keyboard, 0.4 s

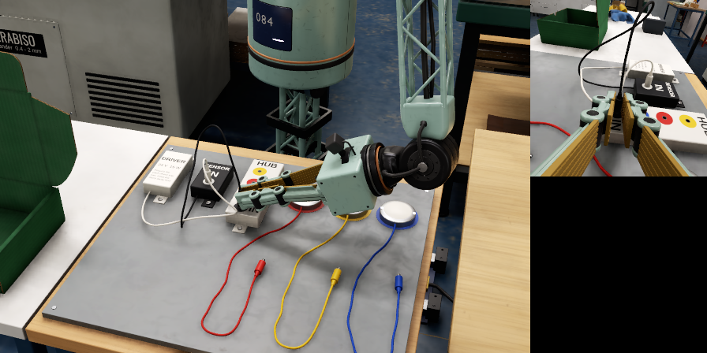R -34 794 1034, -87 42 26, 29 0 96, 11. Base. Camera 853, -1 59 81, 100 1 0

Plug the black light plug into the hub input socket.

> f6 w1 x11
